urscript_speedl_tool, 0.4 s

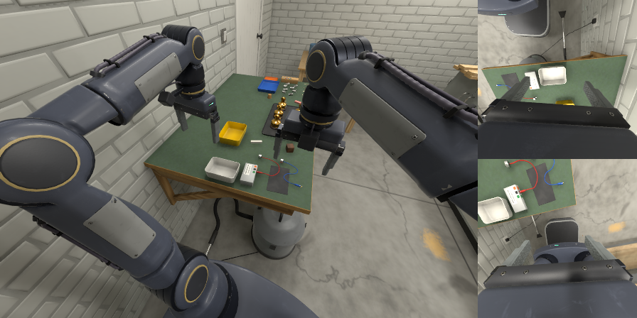R 153 310 296, 1 100 3, 89 0 -45, 110. L -118 315 421, -1 100 -1, -87 -1 49, 109. Camera 1464, 0 71 70, 100 0 0

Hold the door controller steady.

speedl(in_tool([0.001, -0.079, 0.100, 0.04, 0.39, -0.10]), a=5) # right
rq_move(113) # right
speedl(in_tool([-0.076, -0.088, 0.075, -0.14, 0.15, 0.58]), a=5) # left
rq_move(162) # left
